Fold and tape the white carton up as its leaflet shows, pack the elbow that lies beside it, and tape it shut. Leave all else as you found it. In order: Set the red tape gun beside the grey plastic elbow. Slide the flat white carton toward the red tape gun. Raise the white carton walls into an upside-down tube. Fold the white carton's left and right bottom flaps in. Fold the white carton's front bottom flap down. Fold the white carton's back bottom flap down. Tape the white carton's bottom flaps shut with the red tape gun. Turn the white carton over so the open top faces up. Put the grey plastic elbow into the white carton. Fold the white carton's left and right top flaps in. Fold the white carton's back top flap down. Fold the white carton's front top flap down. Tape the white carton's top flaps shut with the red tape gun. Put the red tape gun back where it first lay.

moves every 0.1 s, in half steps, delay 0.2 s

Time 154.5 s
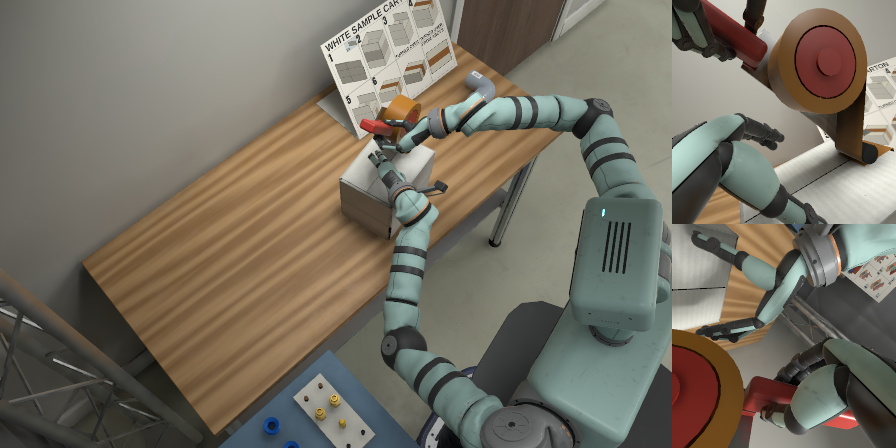C560 R520766463427527563444531423018t512522604i518551604m504556606e633763463 L526800459504576565567546442081t513510603i518411604m503411605e526790345

L531502497511498536500e503496507
L529500496511498536500e505494509
L529500496511498534500e504488511
L531502497511498534500e506482515
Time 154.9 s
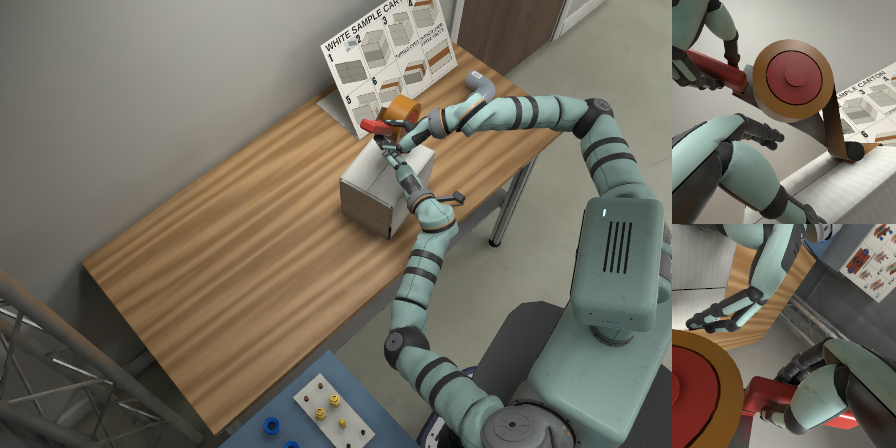C560 R520766463427526563444531423018t512522604i518551604m504556606e633763463 L532800459482568571552567448081t513510603i518411604m503411605e528791345

L531502497511498534500e507478519
L529502496511498534500e511478522
L525506498509496532500e515478523
L516522499505498519500e517488519
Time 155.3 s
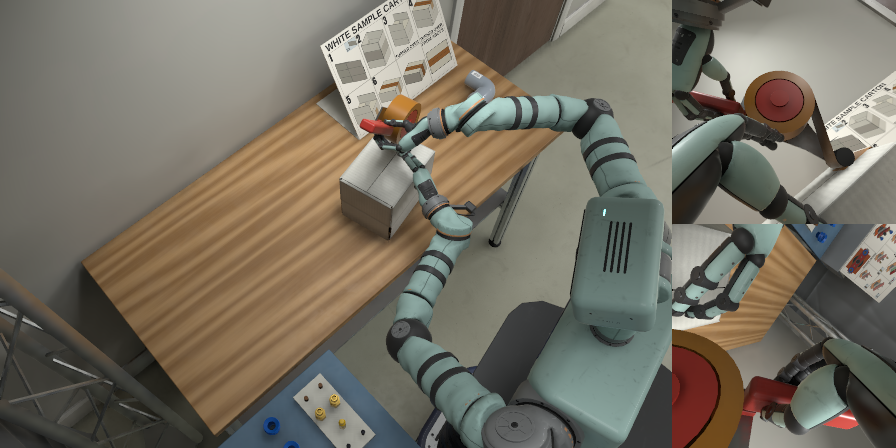C560 R520766463427526563444531423018t512522604i518551604m504556606e633763463 L538801459465555576533583455081t513510603i518411604m503411605e529788348

L507538497501500506500e517504509
L501546496e520514503
L501548496e524518502
L500546498e526518502
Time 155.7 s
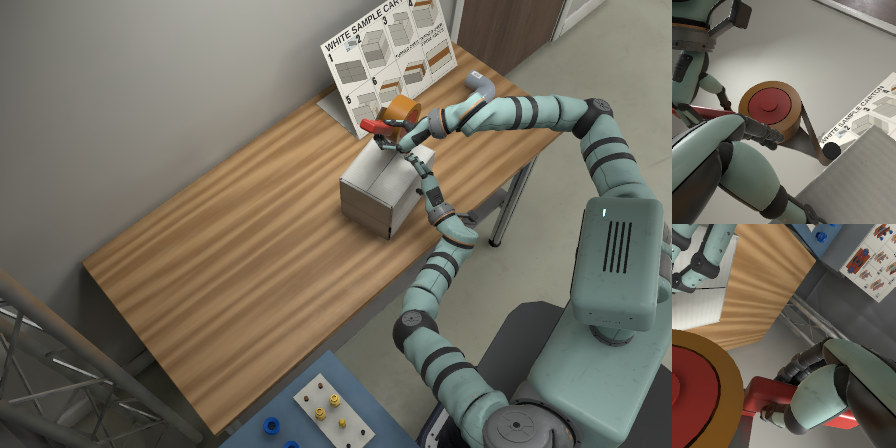C560 R520766463427526563444531423018t512522604i518551604m504556606e633763463 L540807459457547577523588459081t513510603i518411604m503411605e532786351

L500544498e528516504
L501534496
L501522496
L498516498
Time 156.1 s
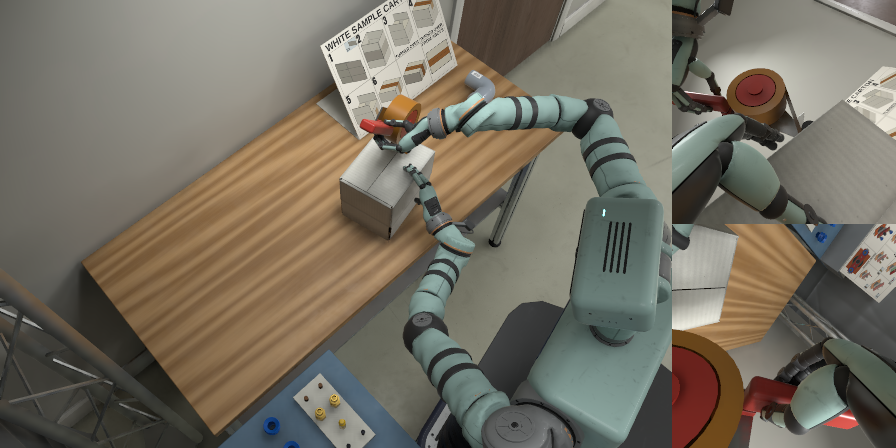C560 R520766463427527563444531423018t512522604i518551604m504556606e633763463 L540818459457547577523588459081t513510603i518411604m503411605e537790351

R497500493 L500512498
R487502480498500500500 L500508498
R475502466500500500500 L500504498
R468502457502500500500 Li500505502m501506501
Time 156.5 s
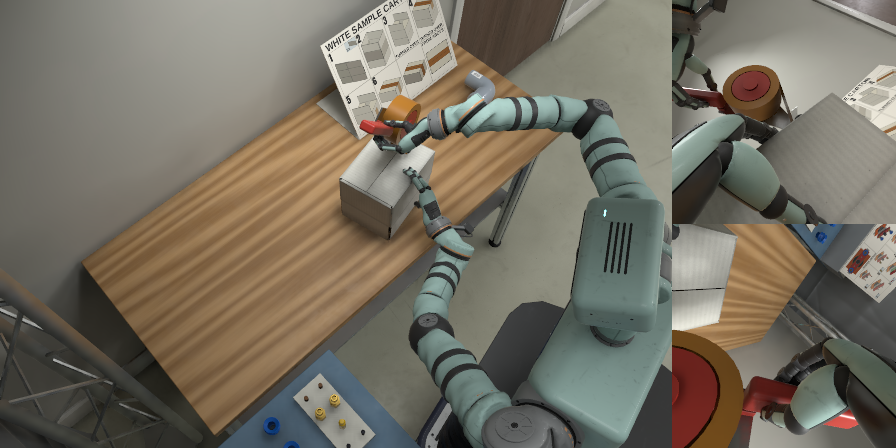C560 R520766462427527563444531423018t512522604i518551604m504556606e633763463 L540821459457547577523588459081t513510603i518407603m503406604e540792352

R469502455502500498500 Li501506502m501507501
R468502457502500498500 Li501507503m501508501
R470502457502500498500 Li500508503
R471502455 L500502498i500509503m500509502
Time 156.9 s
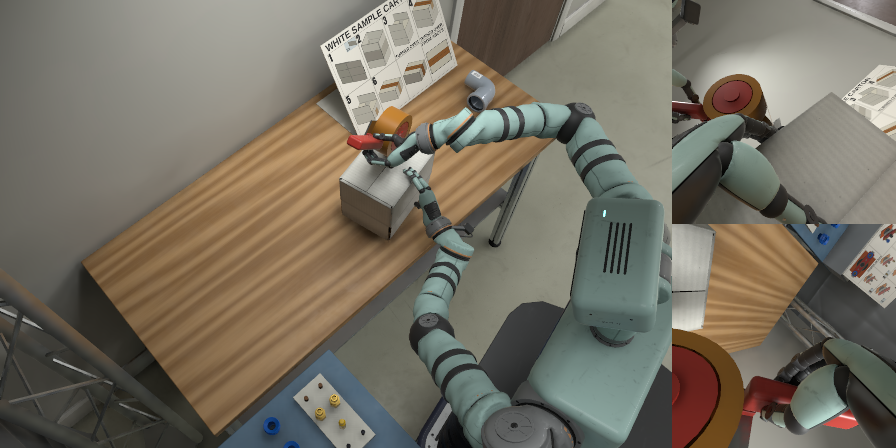C560 R513767453428526564445535424018t512522604i518551604m504556606e624764462 L540821459457547577523588459081t513510603i518407602m503406604e541792352

R471502455500500500500 Li500510503m500510502
R470502457502500498500 Li500510503
R470502459 Li500511504m501511502
R472502459500498500500 Lm501511502
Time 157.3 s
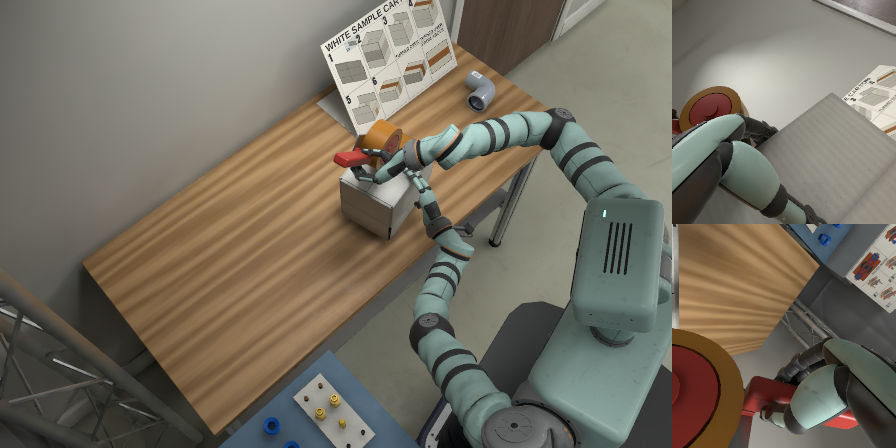C560 R507768443429526565446539425018t512522604i518551604m504556606e614766460 L540821459457547577523588459081t513510603i518408603m503407604e541792352

R472502459502498500500 Li500512504m501512502
R472502461502500500500 Li500512504m500512502
R472504459500500498500 Li500512504m500512502
R472504459500500498500 Li500512504m500512502
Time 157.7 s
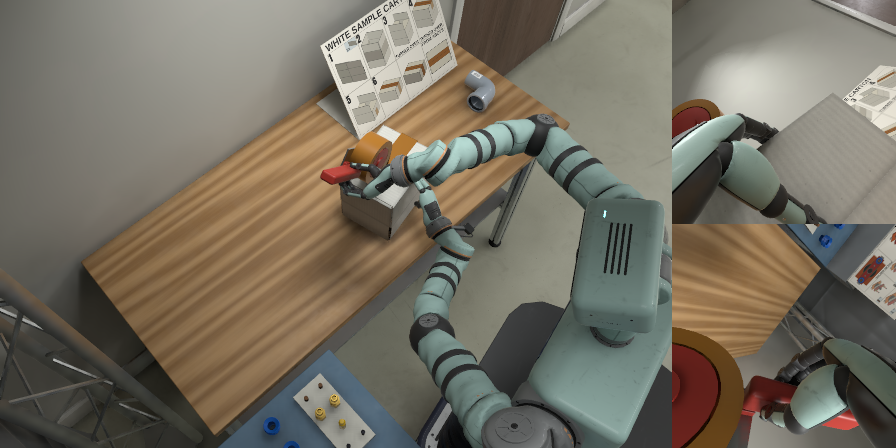C560 R500769435429525566447542426018t513522604i518551604m504556606e604766456 L541821459457546577523589460081t513510603i518409603m504408605e541792352

R473502463500500500500 Lm500513502
R484500475 Li500513504
hold
hold
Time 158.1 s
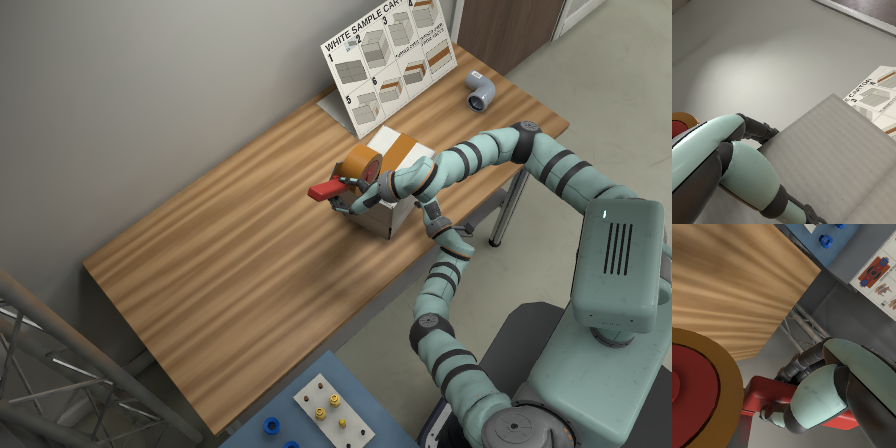C560 R494770427430525566448545427018t513522604i518551604m504556606e595766452 L541821459457546578523589460081t513510603i518409604m503409605e541792352

Lm500513502
R500500500500500500500t515535482i499487495 Li499513504
R495508493509500493500t515534484i499488496m499482492
R488516486518500487500t514532485i499489496m499483492
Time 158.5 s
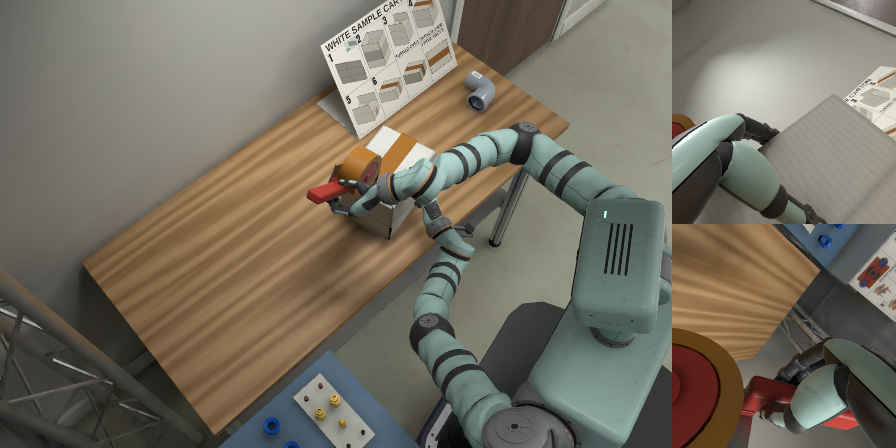C560 R494770426430525566448545428018t513522604i518551604m504556606e594766451 L541820459457546578522589460081t513510603i518410604m503409605e541792352

R486518484523500485500m500484493 Lm501513502
R486518484523500483500t514531486i499489496m502485493 Li500513504
R489520482523500483500i500490496
R489520482523500483500t512530487 Lm500514501
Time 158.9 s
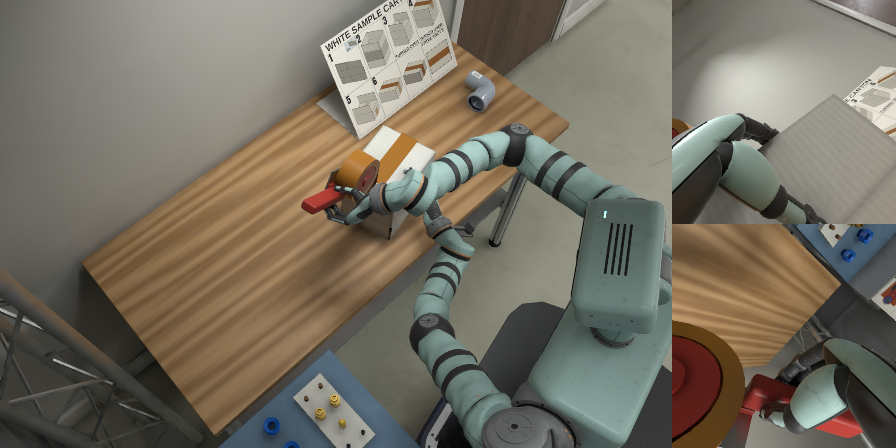C560 R492773424432522570454561436018t514523604i517551605m502556606e589764448 L541820459457546578522589460081t513510603i518410604m504410605e541792352

R488518484523500483500 Li499514504
R488518484523500483500t510528487i499488496
R490520484523500483500t509528488
R492522487521500483500t508527488
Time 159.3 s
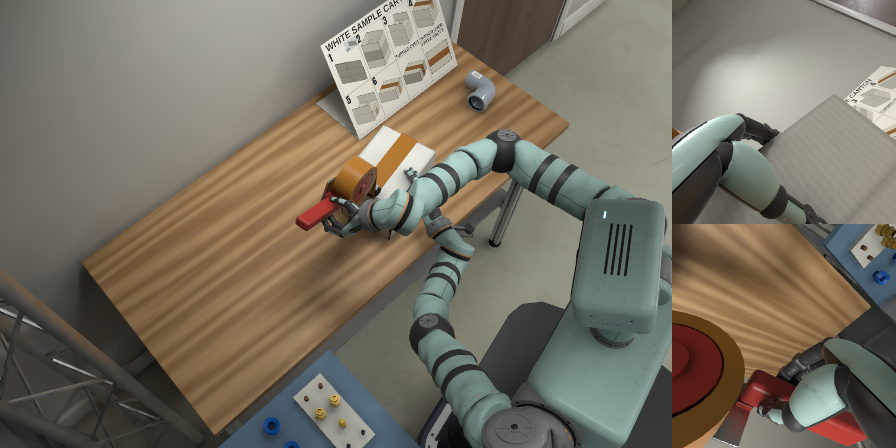C560 R490778420435517574464579450018t517524604i518553605m504555606e582761443 L541820459457546578522589460081t513510603i518411604m504410605e541792352

R494522489521500483500
R494522489523500483500
R492522489523500485500t505526489
R491522491523500485500
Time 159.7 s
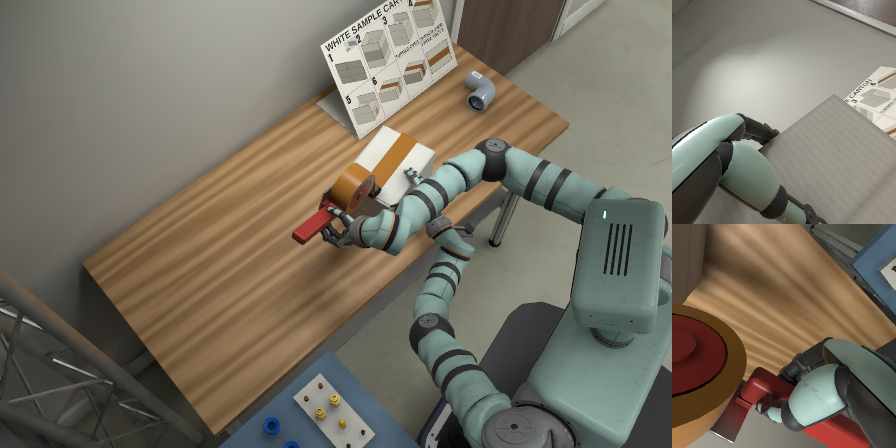C560 R488783417437512577476591466017t519525604i517553605m503554605e576759436 L541820459457546578522589460081t513510603i518411604m504410605e541792352

R493520491523500483500
R494520489523500483500t502525489
R496522489525500482500 Li499513503
R495524491527500482500t500525490i500486495 Lm500512501
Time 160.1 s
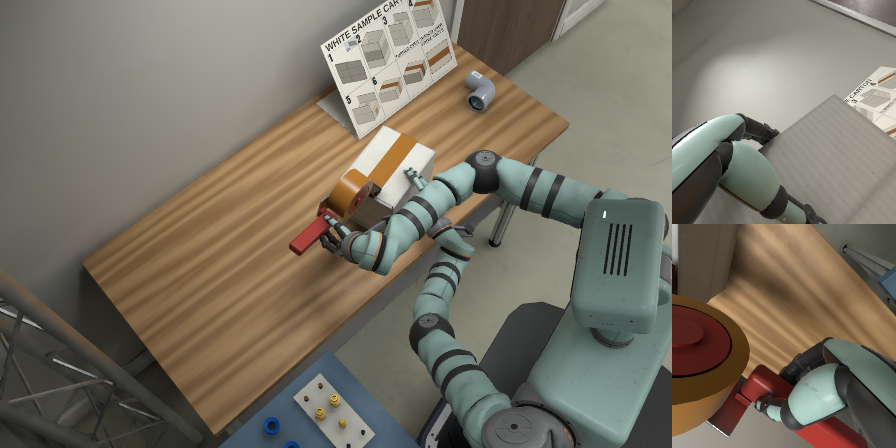C560 R486788415438506579488598484016t521525604i516554605m503553605e570760429 L541820459457546578522589460081t513510603i518411604m504411605e541792352

R495524491525500482500t498524490
R495522491525498480500 Lm500513501
R497518493525498482500t496523491i501485495m501489495
R498512498523500483500
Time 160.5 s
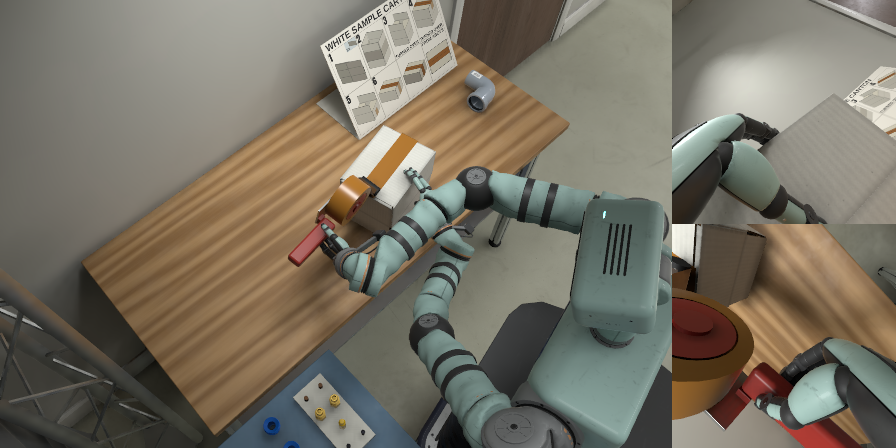C560 R485794413439499579503600504015t522526603i516554605m503552605e566761420 L541820459457546578522589460081t513510603i518411604m504410605e541792352

R500504498514500490500t494523491
R502498498505500497500t492522491i500484494
hold
Rt490522491
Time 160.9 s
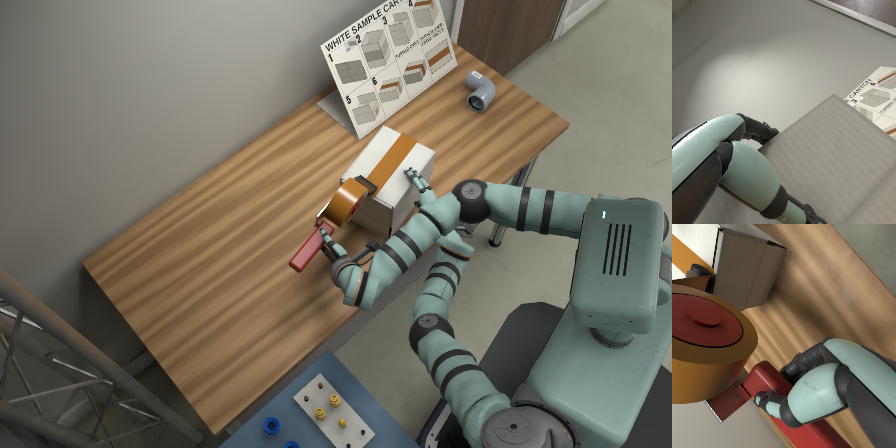C560 R484796412438494578513598518013t524527603i517555605m504551604e563763413 L541820459457546578522589460081t513510603i518411604m504410605e541792352

hold
Rt488522490
R502498502
R501500504t487522490
hold
Rt487522490i501483494 Lm500514501
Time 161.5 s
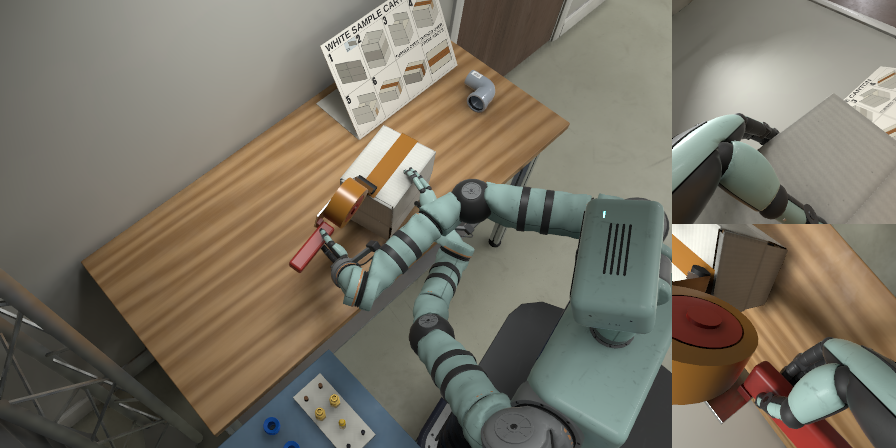C560 R484796412438494578513598518014t522527603i516555605m504551604e563763413 L541820459457546578522589460081t513510603i518411604m504410605e541792352

R502496500
Rt486522490
hold
Rt485522490 Li500514503
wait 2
Li499514503
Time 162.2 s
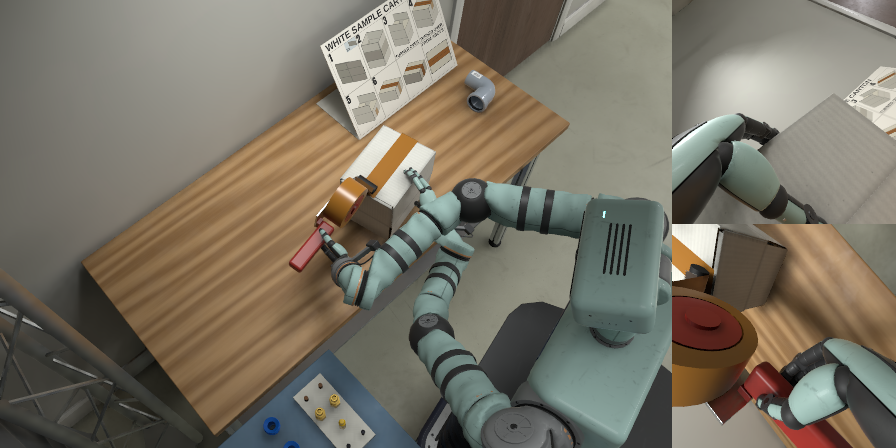C560 R484797413438494578513598517014t521527604i517555605m503552604e563763414 L541820459457546578522589460081t513510603i518411604m503410605e541792352

hold
Li499515503
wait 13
Lm499514502
hold
hold
hold
hold
hold
hold
Lm500514501
hold
hold
hold
hold
hold
hold
hold
R497498493
R492498487 Lm501514501
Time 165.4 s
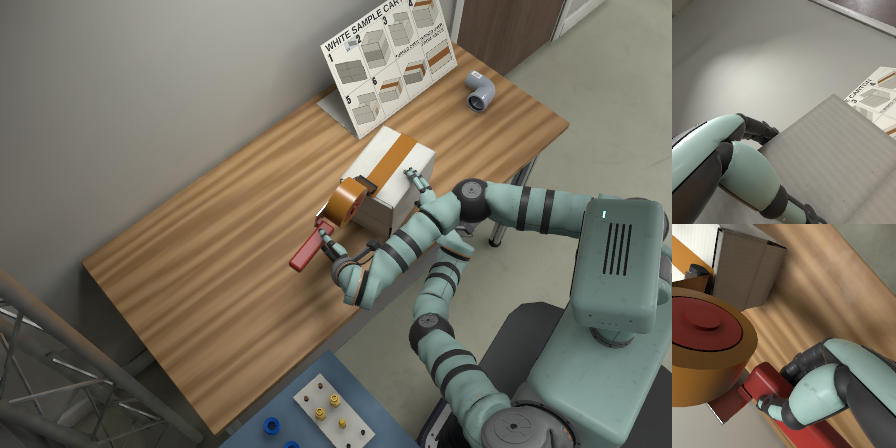C560 R484797413438494578513598517014t520527604i517555605m503552604e563763414 L541820459457546578522589460081t513510603i518411604m503410605e541792352

R490498484
R489498482
R490502484i501482493m501491496 Lm500514502
R492506487
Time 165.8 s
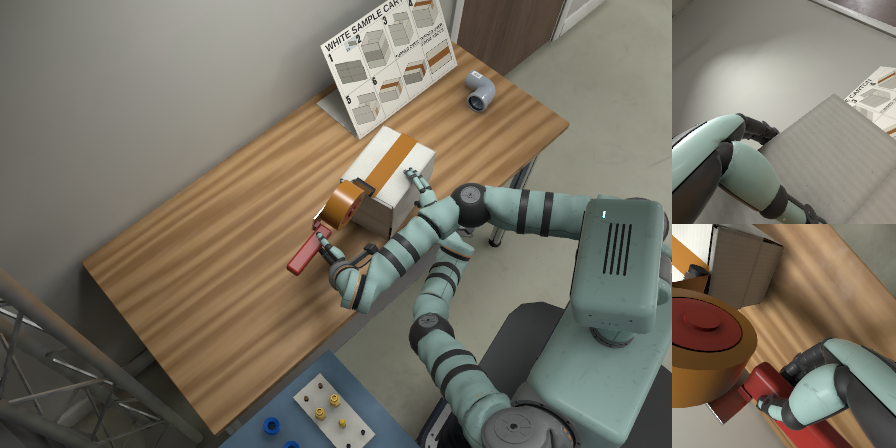C560 R482797410438494579513598517014t520527604i517555605m503552604e562763410 L541820459457546578522589460081t513510603i518411604m504410605e541792352

R494508489
R494508489i499484494
R495508491
R499510494e496500485
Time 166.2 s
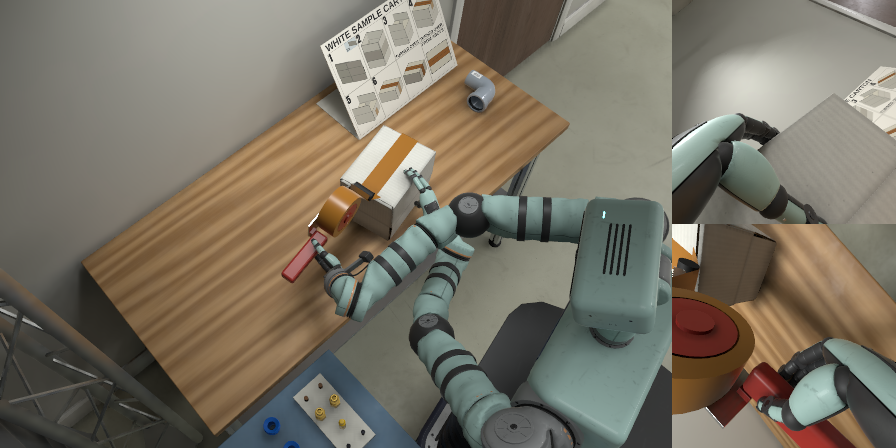C560 R480799407438494579513598517015t519526604i519554605m504552605e561764405 L541820459457546578522589460081t513510603i518411604m504410605e541792352

R500512498e496496487
R498510498e496498485
R500510500e498502490
R504510503e501504496
